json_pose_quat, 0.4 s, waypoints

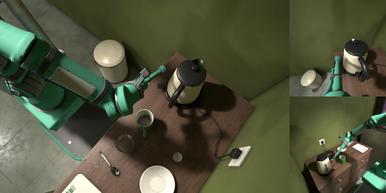R 433 378 205, -3 81 -59, 100 4 1, 40. Camera 615 42 952, -21 25 -95, 77 63 0
{"arm": {"position": [0.433, 0.378, 0.205], "rotation": [0.326, -0.615, -0.645, -0.316], "gripper": 0.040}}

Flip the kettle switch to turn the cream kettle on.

{"arm": {"position": [0.436, 0.379, 0.115], "rotation": [0.321, -0.619, -0.647, -0.308]}}
